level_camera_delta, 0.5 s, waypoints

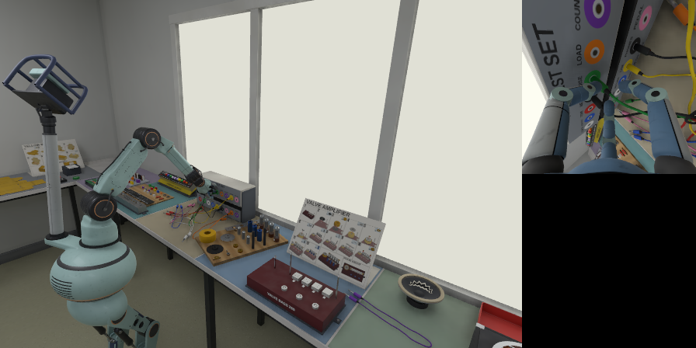R -304 701 1721, 31 70 64, -71 62 -33, 30, tips 0 -21 147, 20 13 147, -21 12 147. Base. Camera 857, 1 31 95, 100 -2 0

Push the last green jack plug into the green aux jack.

R457469496494504500494t500501500i497497499m503497500 B500500500
